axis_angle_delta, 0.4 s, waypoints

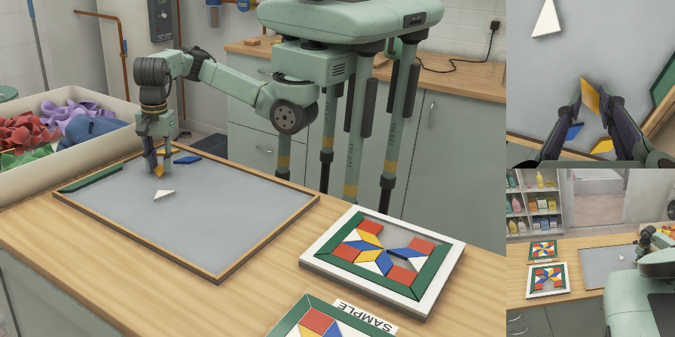R 617 -114 32, 0 0 -100, 52 -85 0, 30. Base. Camera 1187 822 576, -62 -64 -46, -72 69 1

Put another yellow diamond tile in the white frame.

position: -0.7 2.1 3.0; rotation: 0.13 -0.89 -0.44 0.1; gripper: 2.6
base: 0.0 0.0 0.0
